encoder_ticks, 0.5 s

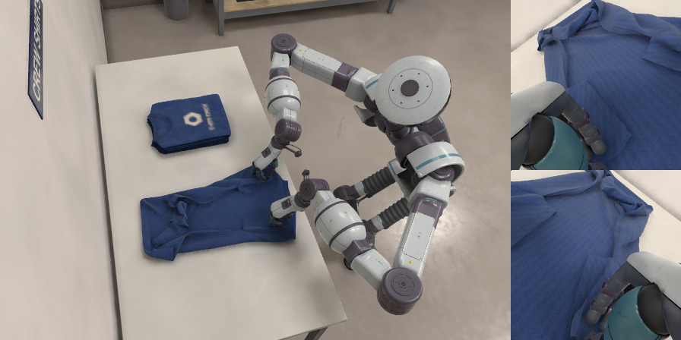R joints 126 54 -96 133 -122 77 -102, 607 -120 27, -14 0 -99, 99 10 -14, 12, tips 21 42 153, 30 75 155, 6 74 154. L joints 127 51 -97 133 57 -79 82, 608 105 25, -13 0 -99, -99 6 13, 13, tips 21 -41 153, 30 -74 155, 6 -75 154. Torso joints 292. Base. Camera 1028 815 1509, -21 -53 -82, -96 29 6
3485,2662,954,3559,664,2928,883,12,21,42,153,30,75,155,6,74,154,3489,2633,945,3558,2695,1144,2986,13,21,-41,153,30,-74,155,6,-75,154,292,0,0,2048

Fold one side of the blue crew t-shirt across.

3482,2665,946,3612,651,2952,927,12,21,42,153,30,74,155,6,74,154,3481,2656,942,3615,2685,1125,3013,12,21,-42,153,30,-75,155,6,-75,155,294,0,0,2048
